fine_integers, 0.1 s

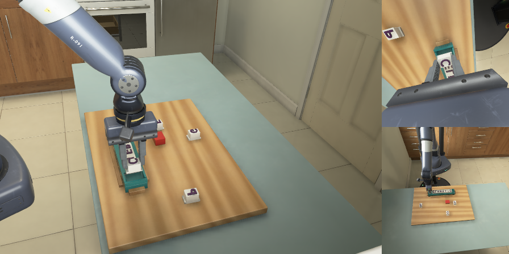R 367 -193 98, 0 0 -100, -92 38 0, 31. Base. Camera 25 -729 623, 59 59 -56, 73 -68 5
36733,-19328,9829,17451,-26063,-7,3087,0,0,0

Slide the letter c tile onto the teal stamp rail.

36722,-19366,9826,17378,-26111,-14,2187,3,1,2
